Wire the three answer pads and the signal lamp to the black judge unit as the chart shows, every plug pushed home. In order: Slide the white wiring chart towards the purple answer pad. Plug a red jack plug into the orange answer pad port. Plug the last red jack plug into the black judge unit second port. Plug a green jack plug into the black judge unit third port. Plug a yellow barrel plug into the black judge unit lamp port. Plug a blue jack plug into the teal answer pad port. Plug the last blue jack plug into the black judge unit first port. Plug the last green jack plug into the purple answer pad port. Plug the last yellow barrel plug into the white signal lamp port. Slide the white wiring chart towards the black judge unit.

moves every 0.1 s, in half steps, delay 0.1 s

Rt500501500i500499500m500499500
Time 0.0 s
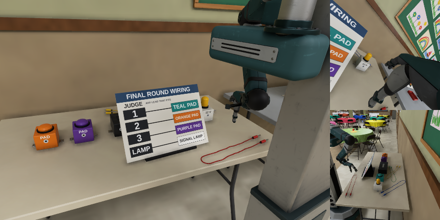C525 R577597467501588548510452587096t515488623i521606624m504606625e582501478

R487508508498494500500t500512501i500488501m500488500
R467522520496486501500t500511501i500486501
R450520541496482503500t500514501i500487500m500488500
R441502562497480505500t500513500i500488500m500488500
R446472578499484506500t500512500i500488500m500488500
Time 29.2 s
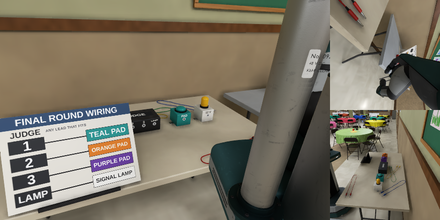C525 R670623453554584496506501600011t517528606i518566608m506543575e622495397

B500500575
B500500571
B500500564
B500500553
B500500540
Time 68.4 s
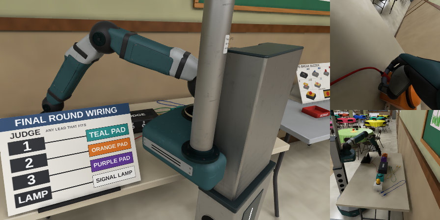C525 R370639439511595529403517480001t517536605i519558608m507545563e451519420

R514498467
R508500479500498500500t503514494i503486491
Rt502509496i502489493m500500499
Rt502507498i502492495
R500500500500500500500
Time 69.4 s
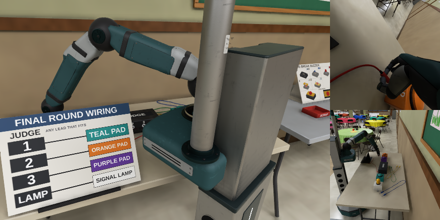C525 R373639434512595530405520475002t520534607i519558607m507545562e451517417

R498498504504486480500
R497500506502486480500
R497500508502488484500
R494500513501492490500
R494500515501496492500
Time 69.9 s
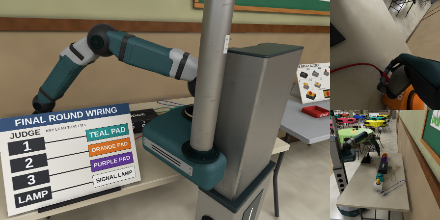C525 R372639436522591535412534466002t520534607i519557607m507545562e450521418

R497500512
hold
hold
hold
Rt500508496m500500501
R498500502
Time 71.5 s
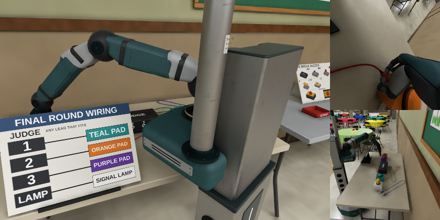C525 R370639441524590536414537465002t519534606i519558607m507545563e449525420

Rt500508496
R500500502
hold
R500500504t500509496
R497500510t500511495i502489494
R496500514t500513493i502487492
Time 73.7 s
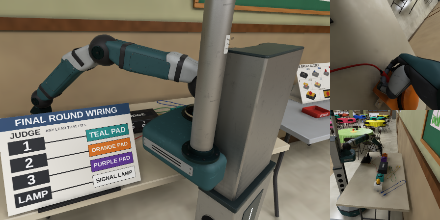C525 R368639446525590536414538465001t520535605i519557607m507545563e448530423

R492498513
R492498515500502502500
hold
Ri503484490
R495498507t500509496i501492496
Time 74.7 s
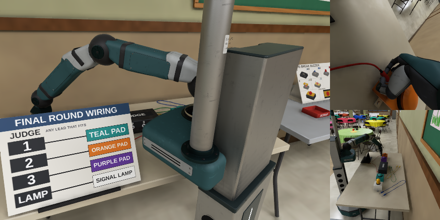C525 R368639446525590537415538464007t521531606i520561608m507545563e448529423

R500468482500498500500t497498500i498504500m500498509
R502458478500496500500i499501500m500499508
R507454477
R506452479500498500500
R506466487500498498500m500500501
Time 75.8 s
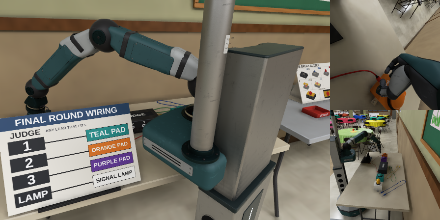C525 R369626439524590537416539461011t518528606i518566608m507543574e451518419

R500464502e500462500
R500450502e500450500
R502448500e502448500
R500448500e502448500
R500456500e500456500
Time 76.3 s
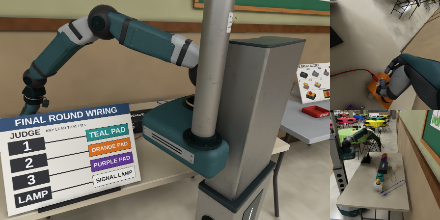C525 R370615440524590538416539461011t518528606i518566608m507543574e451508419

R500470498e498468500
hold
hold
hold
hold
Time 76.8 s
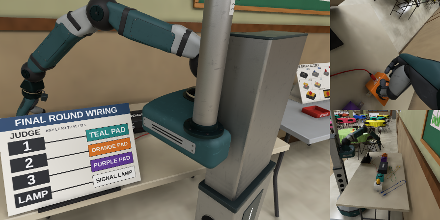C525 R369611439524590537416539461011t518528606i518566608m507543574e451502419

hold
R523498515496510496500t498491501i498509500
R549498530493522491500t497485508i497520511
R571498544491532487500t498481515i498524517
R585498550490538485500t499481516i499517514
R592498555488542483500t502487510
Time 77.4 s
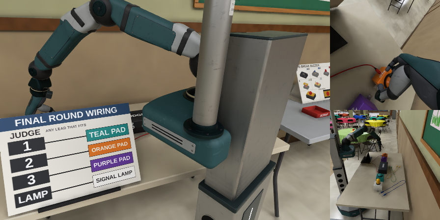C525 R378610444533589530414542471034t516515614i515585619m507543574e453498422

R596498555490542483500t501495503
R599498553492538485500t500498501
R601496550493534487500t500499500
R604496544495528491500t498499500
R604496540496524496500t499499500
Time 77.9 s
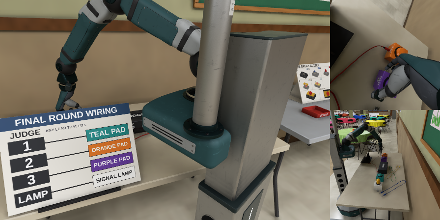C525 R404610457551586508414551498051t516502625i515592625m507543574e461489431

R607496534500518500500
R609496530502514502500
R610498524506508505500
R610498521507506509500
R611502519509508511500
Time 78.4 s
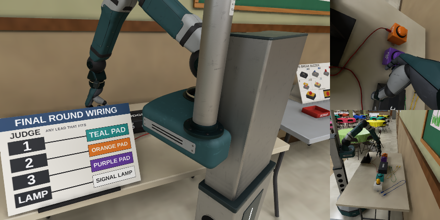C525 R432609464551586500414551511052t515501625i515592625m507543574e474477437

R612508521511512511500
R612518523513518513500
R610528524514524516500
R606536524516532518500
R604546526516540520500
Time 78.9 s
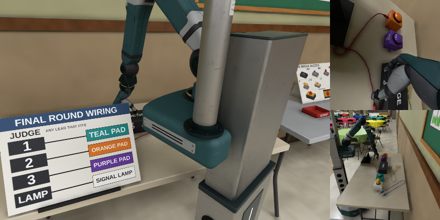C525 R459613469540591503412538528052t515501625i515592625m507543574e486470442

R600556527517546524500
R594562527519548526500
R584562526517548524500
R576560523516544522500
R564552519514538520500
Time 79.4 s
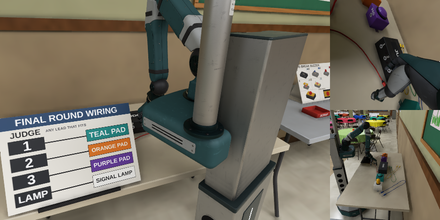C525 R482626475522597505425514565052t515501625i515592625m507543574e492482461

R551540516512530515500
R531524510509518509500
hold
hold
R502502502500500500500
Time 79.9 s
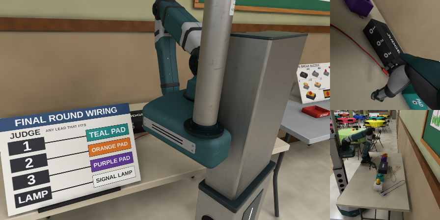C525 R492635477512599509441500580052t515501625i515592625m507543574e496497473

Rt500494500i500507500
R502502504t500487498i500514498
R499504506
R501506508500500500500t500493499
R501508510500502500500
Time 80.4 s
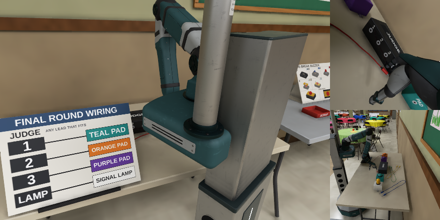C525 R492635478512599510441500581068t515491623i515604624m507543574e496497473

R502508514
R502508514
R503508512500500498500
R503508512
R501506512
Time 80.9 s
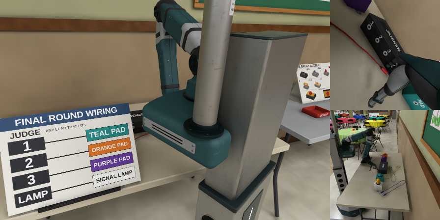C525 R493638481513599509442500581071t515488623i515605623m507543574e497499474

R501506510500502500500
R502508504
R500510502
R500514500
R500516500
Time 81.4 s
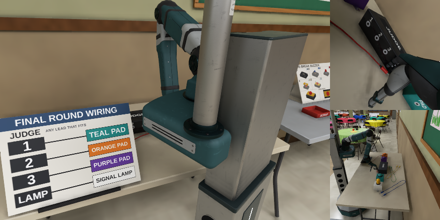C525 R493640483513599509442500582071t515488623i515605623m507543574e498501475

R500514500
R500512502
hold
hold
Ri501500500
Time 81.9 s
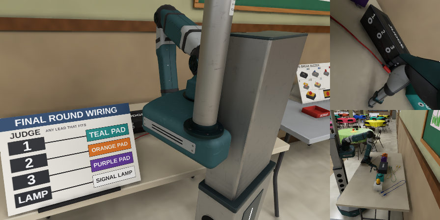C525 R493643484513599509442500582071t515488623i515605623m507543574e498504476

hold
hold
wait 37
R500500498t500501500i499499501
R501500494t500511501i499483499
R501500488t500513501i500482497
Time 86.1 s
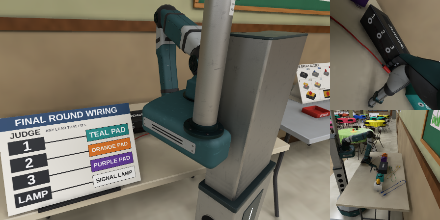C525 R493643483513599509442500582071t515488623i516605624m507543574e498504476

R504500480498502502500t500513499i500486495
R507500477t500511493i501487484
R507500473498502502500t500513485i501488486
R507500473t500511484i501490490
R507500471498502502500t501511489i501491498
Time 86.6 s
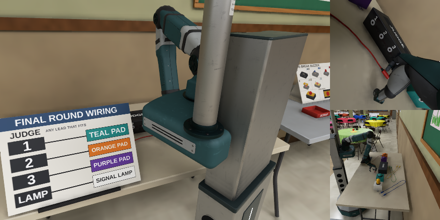C525 R494643479512599508443500582036t516510618i516577610m507543574e497505476

R507500471t502512495i501495500
R505500474498502502500t501510498i500495500
R505502476t500505500i500499500
R504502478500502502500t500500499i501495498m500500499
R504498482t500498500i500497500m500500501
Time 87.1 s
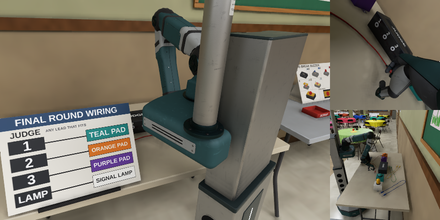C525 R496643472511599506444501583016t517525606i517569608m507543574e495508477

R501488490t500502500
R500478498t500503500
R498474504
R495476509500498498500t501506498i502492497m500500498
R493486511t501502500i500499500m499500500
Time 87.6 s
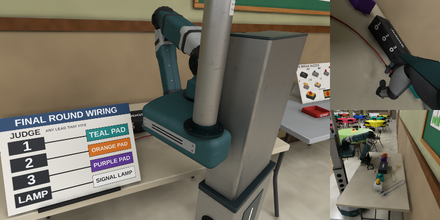C525 R496639470510599506445500583013t517527606i517566608m507543575e495505476

R493498511t501504499i501497499m500500499
R493504511500498500500t500499501i499504501m500500501
R492506513
R492504513500498498500
R492504513502498498500
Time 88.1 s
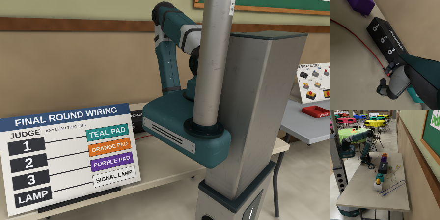C525 R494638473511599507443501582009t518530606i518564607m506543574e495502474

R492504513
R495504509500498500500
R497502506
hold
R500500500500500500500
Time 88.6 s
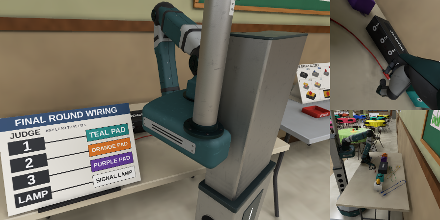C525 R493639475512599507442501581010t517529606i518565607m506543574e495502474

hold
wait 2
R498502514504494496500
R495506530507488493500
R494510540509484489500
R495514542512482487500
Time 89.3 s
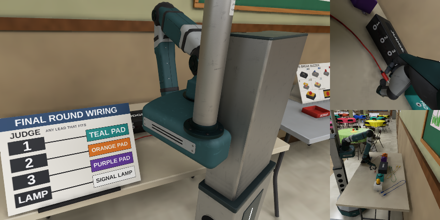C525 R492640479515598511437500578010t517529606i518565607m506543574e495502475

R496524532509486491500
R498532520505492494500
R499532508502496498500
R500526500
R500516496
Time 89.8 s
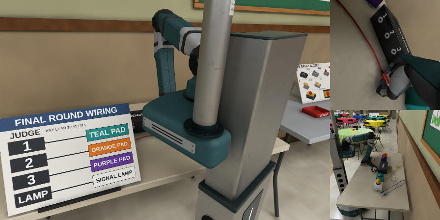C525 R492647485519596518431500572010t517529606i518565607m506543574e495508477

hold
hold
Ri500501501
Rt500505500i500496501
hold
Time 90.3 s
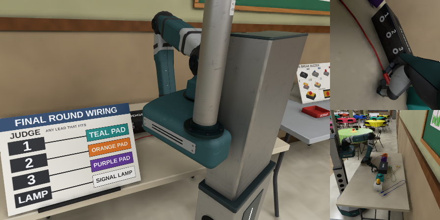C525 R492648485519596518431500572010t517529606i518565607m506543574e495510477

hold
Rt501502500i501496501
Ri500496501
Rt501500499i500498500
Rt501507496i501492496m500500497
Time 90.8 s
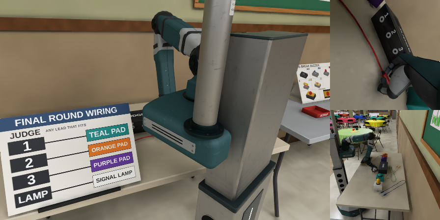C525 R491647485519596519431500572003t517533606i518560607m506543574e495510477

Rt502515492i503487492
Rt502516491i503486492m500500497
Rt502517491i502485492m500500497
Rm500500497
Rm500500497
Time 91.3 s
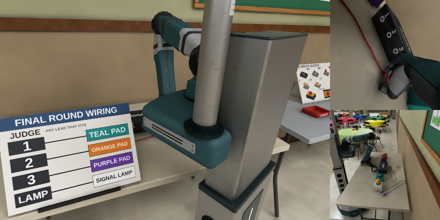C525 R491648485519596519431500572000t517536604i520558606m506543570e495510477

Ri502484492m500500497
hold
R502500500m500500497
R502484500
R500466498498496496500
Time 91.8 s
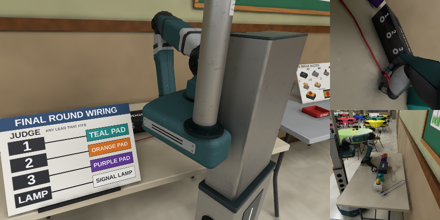C525 R492647485519596518431500572000t517536605i518558607m506543566e495510477

R489458489497482488500t503513494i503487493m500501498
R478462479494468479500t502508496i502491495m500501497
R469476472491456471500t502506497i501493496m500501498
R465490468489448469500t502507496m500501499
R464498464489444469500t502510495i502491495
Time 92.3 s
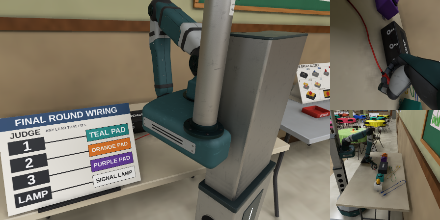C525 R487639481530593520416515552001t517535606i518558607m506544562e492498471

R462498463489444469500t502512494i502489494
R462498465489442471500t502514493i503488493
R461496467489442471500t502515492i503486492
R459496469489444473500t502517491i501484490
R459494473487444474500t504516491
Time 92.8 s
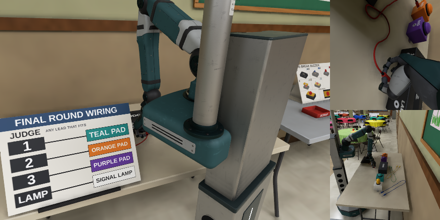C525 R479638473541586531409542503000t516536605i522558607m506545562e483492462

R458494481489448475500
R457494489488452479500i502483490
R460502499490464483500t504517490i502482489
R465510510491474487500t504516492i502484490
R475514521t504517491i503483489
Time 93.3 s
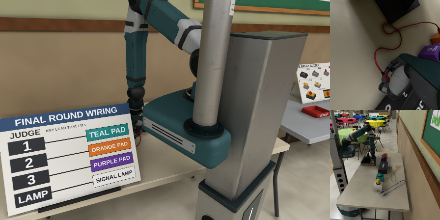C525 R469638471542581540426557464000t517536605i519558607m506545562e476490454

R483512524498498498500t504515493i502485491
R492506517t504514493
R497502506t504510495i502489494m500500499
Rt503507497i501492496
hold
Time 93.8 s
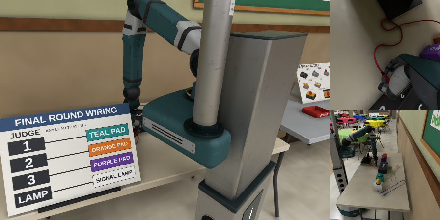C525 R466640475543581540428558461001t518536606i520558607m506545562e475494455

Rm500500501
hold
hold
hold
hold
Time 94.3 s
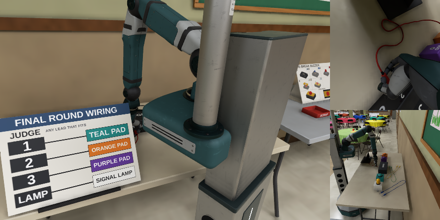C525 R466640475543581540428558461002t518535606i519558607m506545562e475494455

R498498502498496498500
R494494503496492496500
R491492507496492496500
R493496509
R495500509
R497500512
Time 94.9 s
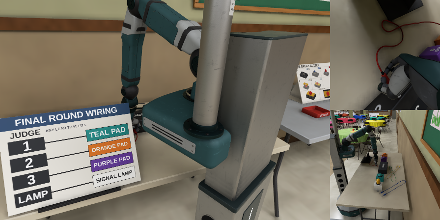C525 R464638476543580541431559457002t518535606i519558607m506545562e475493455

R494498513t501510495i501490494
R495500511t501509496i501492495
hold
hold
R500500502
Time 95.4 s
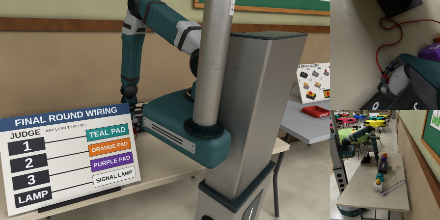C525 R463638478543580541431559457002t519535606i519558607m506545562e475494456

hold
R500500504
R497500508
R495500511t501510496i501491495
R494500513500500500500t500512495i501489494
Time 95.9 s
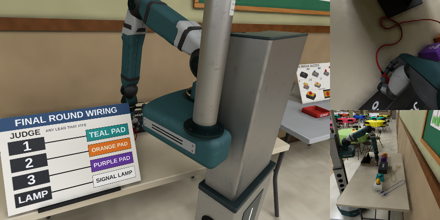C525 R463639479543580541432559457002t519535606i519558607m506545562e475494456

R492500515t501514494i502487493
R496500514t501516491i503486491
Rt502518490i504484490
Rt501518489i504483488
R495500507t501518490
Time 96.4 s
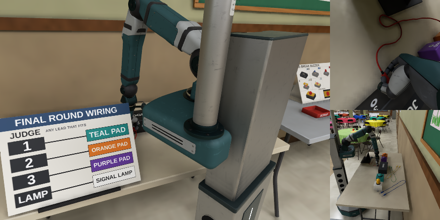C525 R463639480543580541432559457001t519536606i518558607m506545562e475495457

Ri504483489
hold
R495500509
R495500511
R492500515
R490500519
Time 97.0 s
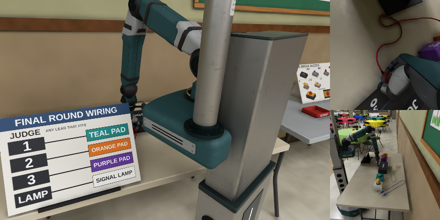C525 R463639481544580541432559457001t519536606i518558607m506545562e475495457

R489500523
R489500523
R492500519
R492500515
hold
